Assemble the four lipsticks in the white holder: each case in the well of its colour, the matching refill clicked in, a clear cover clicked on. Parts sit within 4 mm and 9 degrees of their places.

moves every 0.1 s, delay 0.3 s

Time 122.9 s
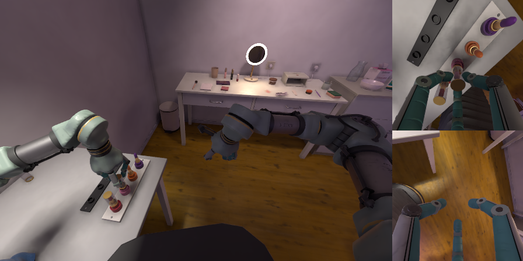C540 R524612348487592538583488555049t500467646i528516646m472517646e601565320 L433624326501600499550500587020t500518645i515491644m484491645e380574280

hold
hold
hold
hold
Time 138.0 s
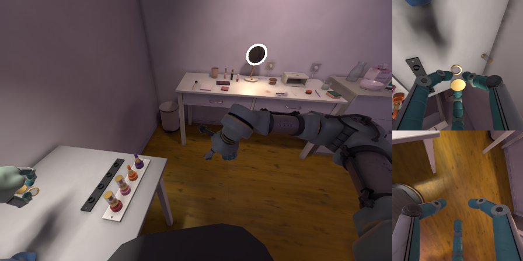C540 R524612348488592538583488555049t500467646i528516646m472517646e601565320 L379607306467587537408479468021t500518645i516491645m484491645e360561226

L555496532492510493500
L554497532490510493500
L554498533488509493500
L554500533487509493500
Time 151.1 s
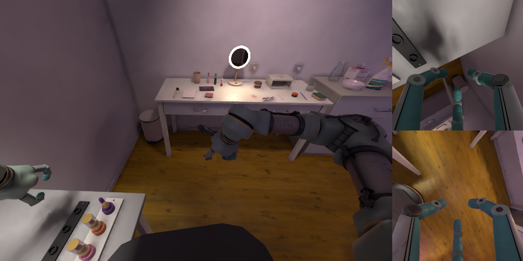C540 R524612348488592538583488555049t500467646i528516646m472517646e601565320 L374614310467587537406475475044t500530647i526485646m475485646e360562226

L447503473495491497500
L447504473494492495500
L447505473494492494500
L447506474494493492500
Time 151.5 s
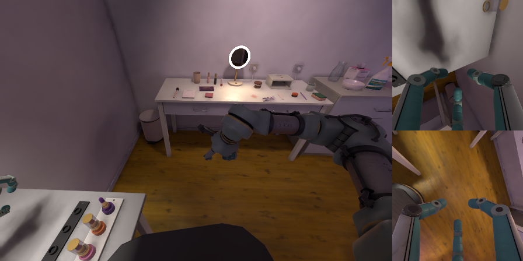C540 R524612348488592538583488555049t500467646i528516646m472517646e601565320 L353616300463588530410474465044t500530647i526485646m475485646e360556214

L448507474494493491500
L449510474493493490500
L451512475493494489500
L458515479492494489500
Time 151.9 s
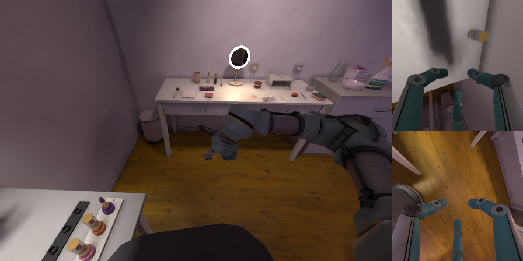C540 R524612348488592538583488555049t500467646i528516646m472517646e601565320 L333618290468593519412478458044t500530647i526485646m475485646e361553209

L466515484493495490500
L479514490493495491500
L489511494494496493500
L497506497496497495500
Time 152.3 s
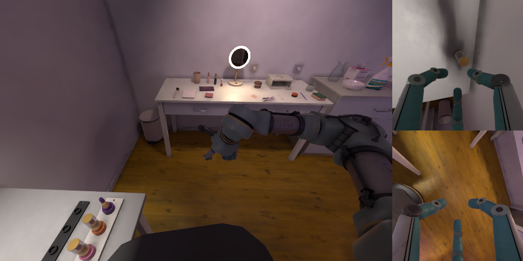C540 R524612348488592538583488555049t500467646i528516646m472517646e602565320 L316623280481598509413487452044t500530647i526485646m475485646e360556214

hold
hold
hold
hold
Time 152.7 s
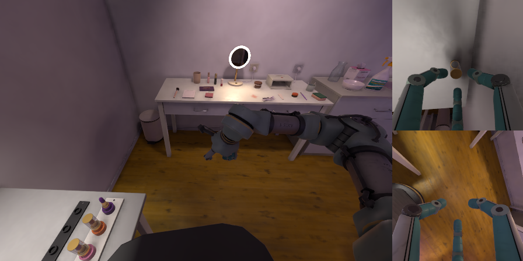C540 R524612348488592538583488555049t500467646i528516646m472517646e602565320 L310628278491600500414493449044t500530647i526485646m475485646e360562223

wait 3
L502498500
hold
L503498500
L502498499
hold
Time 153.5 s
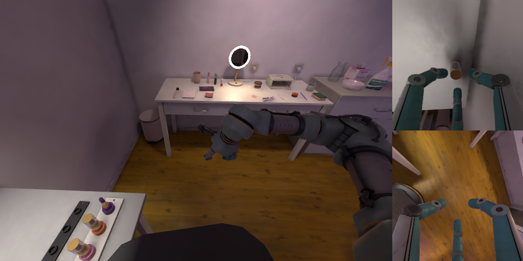C540 R524612348488592538583488555049t500467646i528516646m472517646e602565320 L310628277492600500415493448044t500530647i526485646m475485646e360562223

hold
L502502499
L502507498
L502513498
L501516499
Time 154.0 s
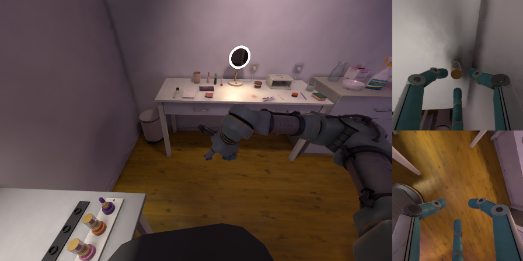C540 R524612348488592538583488555049t500467646i528516646m472517646e602565320 L310628278492600500415493448044t500530647i526485646m475485646e360562223

L501516499
L501512499
L501506499
hold
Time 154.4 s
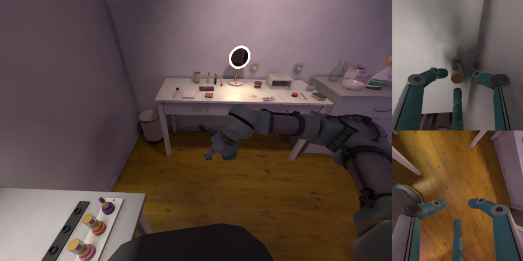C540 R524612348488592538583488555049t500467646i528516646m472517646e602565320 L310633277492600500415493448044t500530647i526485646m475485646e360563223

hold
hold
hold
hold
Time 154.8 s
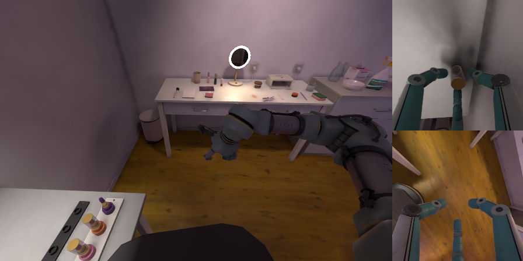C540 R524612348488592538583488555049t500467646i528516646m472517646e602565320 L310636278492600500415493448044t500530647i526485646m475485646e360564224

hold
Lt500491500i493504500m507504500
L502499499501500501500t500488500i490506500m510506500
Lt500489500i490506500m510506500
L502498498t500495498i494503498m506504498
L502494499t500487493i484509491m516510491
L502489499t500478488i474515482m526515482
L504479500501503502500t500477487i472516480m528516480
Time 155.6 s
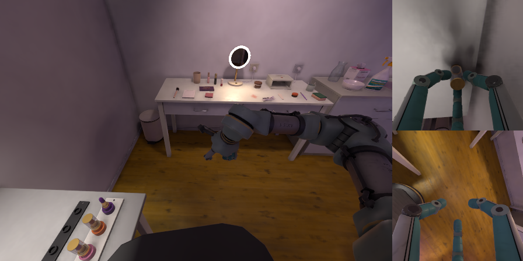C540 R524612348488592538583488555049t500467646i528516646m472517646e602565320 L310637277491600501415492448025t500520647i518489647m482490647e360563223

L509471501501507505500t500475485i470518477m530517477
L520465503502511507500m531517477
L532464505503513508500t500475485i470519477m531518476
L541467507503514509500i469519476m532518476
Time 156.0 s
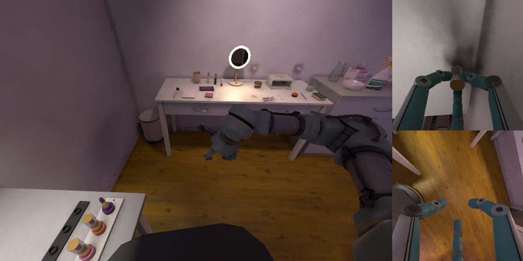C540 R524612348488592538583488555049t500467646i528516646m472517646e602565320 L311633277490600501414492449021t500517645i516490645m484491646e360562222

L545472509503515510500t500474484i468519475m532519475
L548478511503516510500
L550481511503517510500
L551484511502518509500
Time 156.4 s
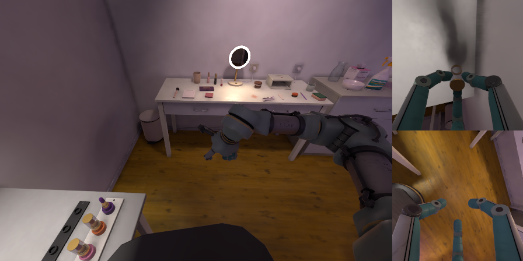C540 R524612348488592538583488555049t500467646i528516646m472517646e602565320 L320621280481598506409484462020t500517645i516490645m484491645e361555212

L551485511502519509500
L551487511501520508500
L551488510501520508500
L551489511500520507500
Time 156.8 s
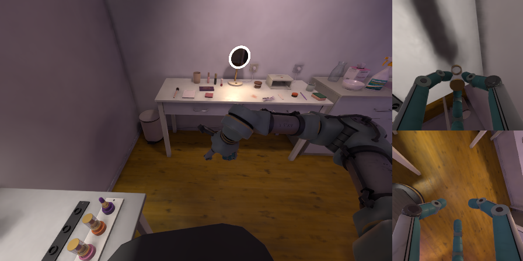C540 R524612348488592538583488555049t500467646i528516646m472517646e601565320 L337614285470594514406473482020t500517645i516490645m484491645e362550206

L551490511499520506500
L551491512497520504500
L551492512497520503500
L551493512496521502500
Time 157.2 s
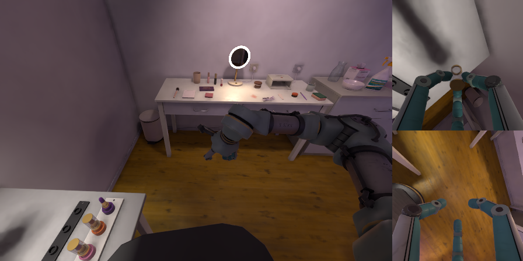C540 R524612348488592538583488555049t500467646i528516646m472517646e601565320 L356610289465590524407462505020t500517645i516490645m484491645e362549207

L551494512495521500500
L551494512494521499500
L551495512493520498500e501525548
L551496512492519497500e504521552
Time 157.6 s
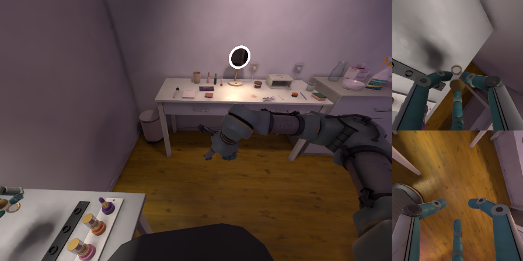C540 R524612348488592538583488555049t500467646i528516646m472517646e601565320 L374607294467590529414459530020t500517645i516490645m484491645e360555215

L551497512491519496500
L551498512490519495500
L550500513489518494500
L549501513488517494500
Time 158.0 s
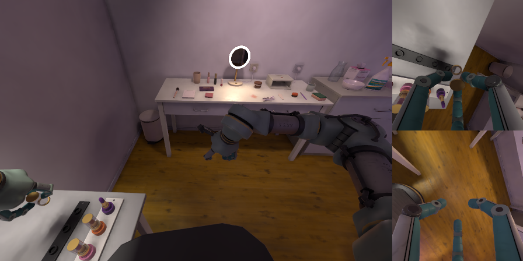C540 R524612348488592538583488555049t500467646i528516646m472517646e601565320 L393606299477593529424464555020t500517645i516490645m484491645e360564232

L546503512488516495500e519502552
L539505509488515495500e517500542
L530506507488514495500
L519507505489512496500
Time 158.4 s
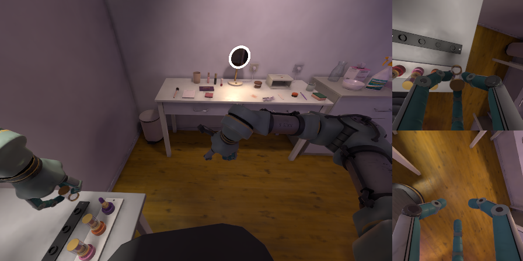C540 R524612348488592538583488555049t500467646i528516646m472517646e601565320 L412606304489597520438478575020t500517645i516490645m484491645e365569252

L510506503491511497500
L504504501494507498500t500475485i469520475m532518475
hold
hold
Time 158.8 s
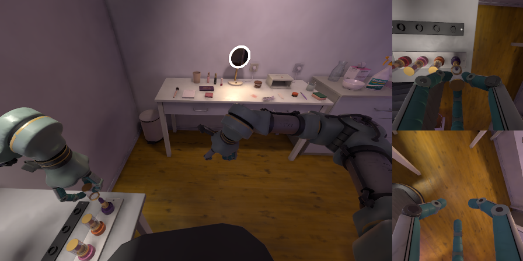C540 R524612348488592538583488555049t500467646i528516646m472517646e601564320 L424609307498600505452494587020t500517645i516490645m484491645e370569265

hold
hold
hold
L500499499
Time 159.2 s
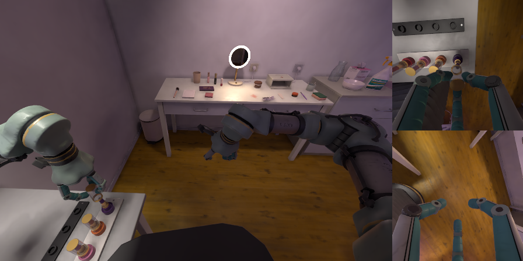C540 R524612348487592538583488555049t500467646i528516646m472517646e601565320 L425610308500600500457500591020t500517645i517491645m485490645e371569267

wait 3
L500501499502500499500
L499503500503500499500
L499506499503500499500
L500510499
L501515499
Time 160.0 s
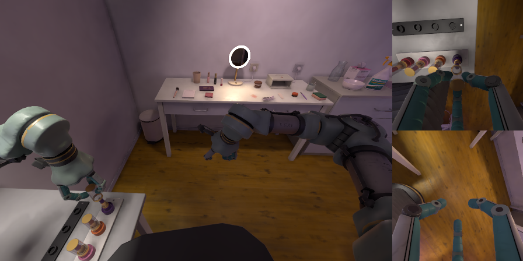C540 R524612348487592538583488555049t500467646i528516646m472517646e601565320 L424610308500600501457499590020t500517645i517491645m485490645e371569266

L501519499
L501517499
L500513499
L500507499
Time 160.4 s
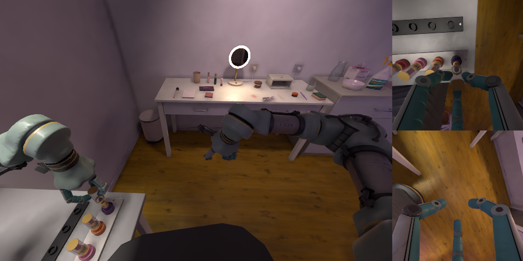C540 R524612348488592538583488555049t500467646i528516646m472517646e601565320 L424615308501600503457497590020t500517645i517491645m485490645e370572264

hold
hold
L501499499
hold
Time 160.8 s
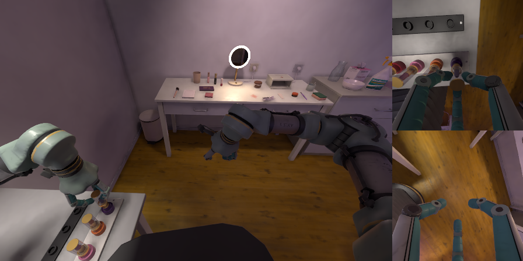C540 R524612348488592538583488555049t500467646i528516646m472517646e601565320 L424620308501600503457498590020t500517645i517491645m485490645e370575263

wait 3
Li467519475m532519475
hold
hold
L501499499
L501500499501500499500
L501502499
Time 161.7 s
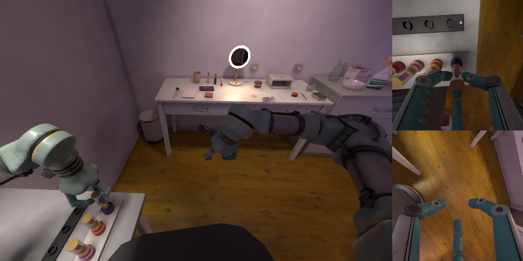C540 R524612348488592538583488555049t500467646i528516646m472517646e601565320 L424620308501600503457497590020t500517645i516490645m485491645e370575263

L501503499
L501504499
L501505499
L501505499
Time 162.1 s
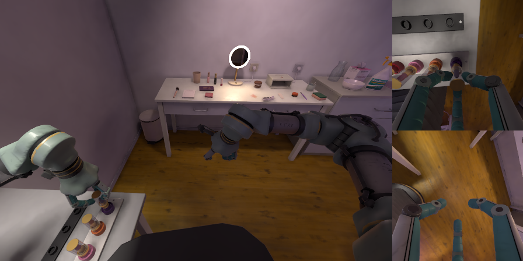C540 R524612348488592538583488555049t500467646i528516646m472517646e601565320 L424621308502600504457497590020t500517645i516490645m485491645e370576262

L501505499
L501505499
L500505499
L500499499
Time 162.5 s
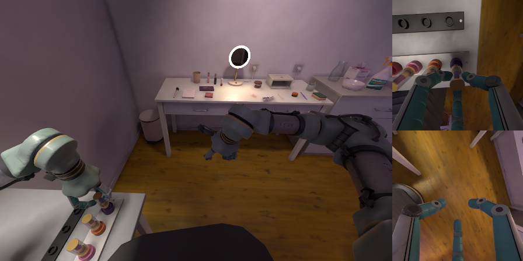C540 R524612348488592538583488555049t500467646i528516646m472517646e601565320 L424623308502600504457497590020t500517645i516490645m485491645e370577262

hold
hold
hold
L501498499
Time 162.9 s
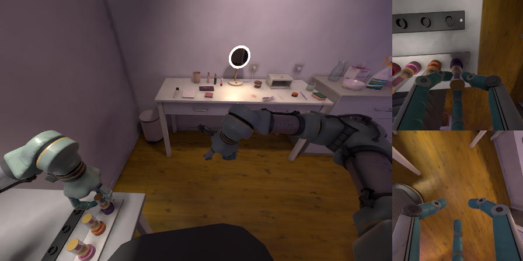C540 R524612348488592538583488555049t500467646i528516646m472517646e601565320 L424624308502600504457497590020t500517645i516490645m484491645e370578262

L501498499
hold
L498499499
L495500498
L497500495
L501499494
L506499495
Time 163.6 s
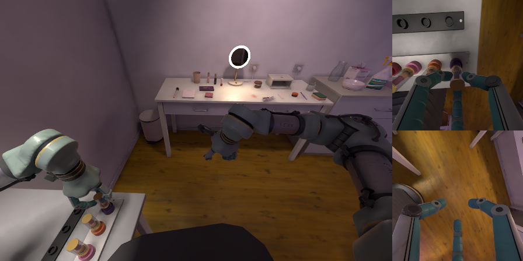C540 R524612348488592538583488555049t500467646i528516646m472517646e601565320 L424624308502600504457497590020t500517645i516490645m484491645e370577262

L508499498
L508499502
L506498505
L501498506t500475486i469520475m532518475
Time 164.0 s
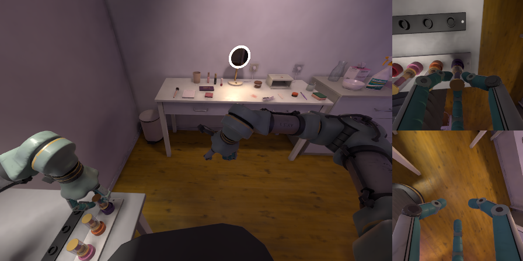C540 R524612348488592538583488555049t500467646i528516646m472517646e601565320 L424624307502600504457497590020t500517645i516490645m484491645e369577260

L497499506
L494499503
L493499499
L494498495t500475486i469518477m531518476
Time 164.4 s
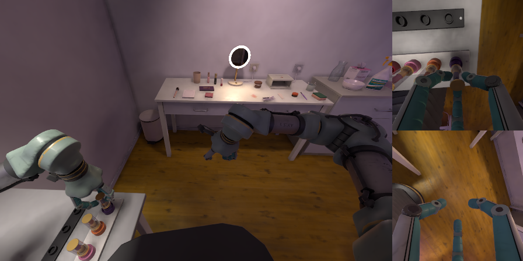C540 R524612348488592538583488555049t500467646i528516646m472517646e601565320 L426624308502600504457497590020t500517645i516491645m484491645e371578263

L497499493
L502500495
L505501498m530517477
L505501500
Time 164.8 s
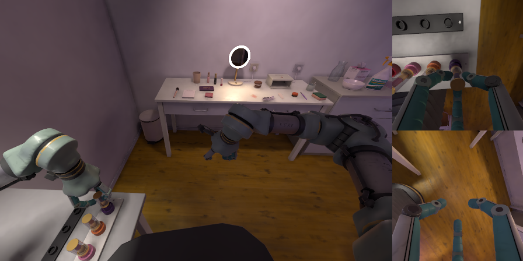C540 R524612348487592538583488555049t500467646i528516646m472517646e601565320 L423624309502600504457497590020t500518646i517491645m485491645e370577261

hold
hold
hold
L501501499
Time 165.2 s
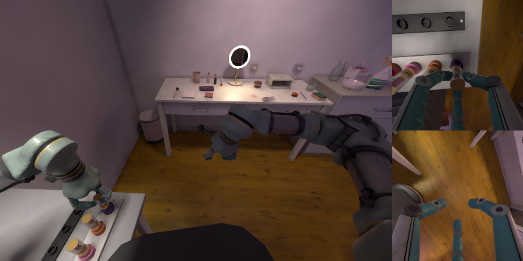C540 R524612348488592538583488555049t500467646i528516646m472517646e601565320 L424625308502600504457497590020t500518646i516491645m485491645e370578261

L501505499
L501510499
L501513499
L500516499
L500517499t500474484i469517477m530518477
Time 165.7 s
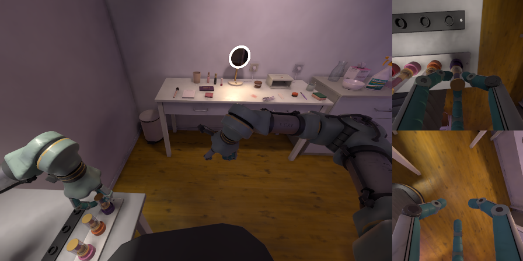C540 R524612348488592538583488555049t500467646i528516646m472517646e601565320 L424625308502600504457497590020t500518646i516491645m485491645e370578261

L500517498t500473483i468517476m531518476
L500516499t500472483i466519475m532519475
Lt500472482i466519474m533520474
hold
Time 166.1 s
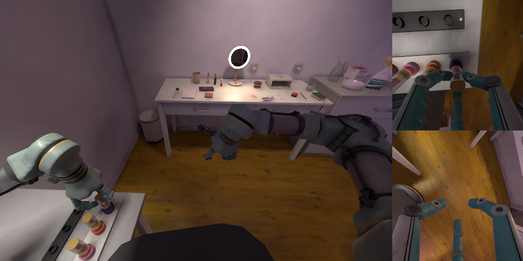C540 R524612348487591538583488555049t500467646i528516646m472517646e600565321 L424626309502600505457496590020t500517645i517491644m485491644e369579262

hold
R499494500 L500507498t500485493i480511490m519511490
R499488500 L500499498t500500501i499501500m501500500
R499480500 L500499499t500501500i501500500m499500500
R500475499 L500498499t500502500i501499500m499499500
R500476498 L500493498t500503500i502499500m498499500
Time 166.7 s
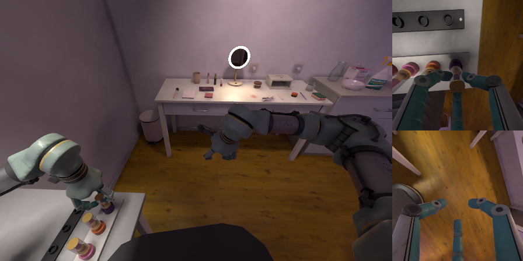C540 R524612349487592538583488555049t500467646i528516646m472517646e600565321 L424626309502600505457496590020t500517645i517491644m485491644e369579262

R501483497 L501484497t500509500i507496501m493496501
R501491498 L501469498503500501500t500512500i510494501m489495501
R501496499 L501456498506500503500t500510501i507496502
L501451498509499504500m494498501
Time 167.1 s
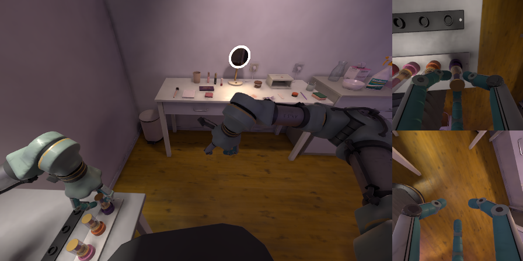C540 R524604348488592538583488555049t500467646i528516646m472517646e601559320 L424625308502600504457497590026t500520645i519489645m483489645e370578262

L501453498511499505500i501499501m498499501
L501464498510500505500m499499501
L501476498509500504500
L501488498505500503500
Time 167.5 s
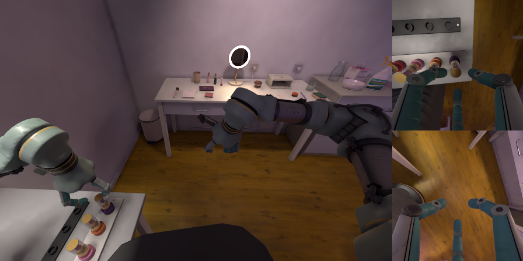C540 R524602348488592538583488555049t500467646i528516646m472517646e601558320 L424612308499599510457490590048t500532646i528484646m473484646e369571263

L501495499
hold
hold
hold
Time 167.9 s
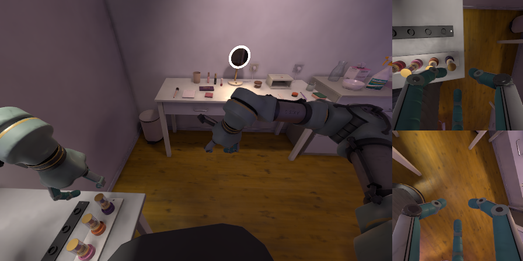C540 R524602348488592538583488555049t500467646i528516646m472517646e601558320 L424602308493597522458478588049t500533646i528484647m471483647e369565264

hold
hold
hold
hold
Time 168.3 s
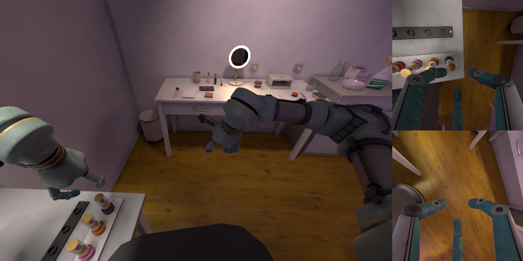C540 R524602348488592538583488555049t500467646i528516646m472517646e601558320 L424602308493597522458477588049t500533646i528484647m471483647e369564264

hold
hold
hold
hold
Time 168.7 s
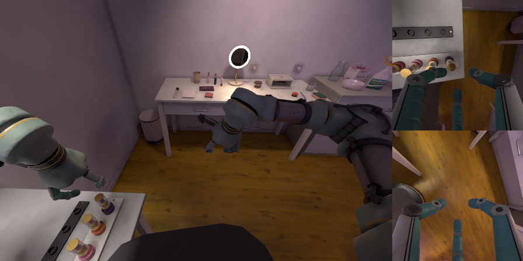C540 R524602348488592538583488555049t500467646i528516646m472517646e601558320 L424602308493597522458477588049t500533646i528484647m471483647e369565264

hold
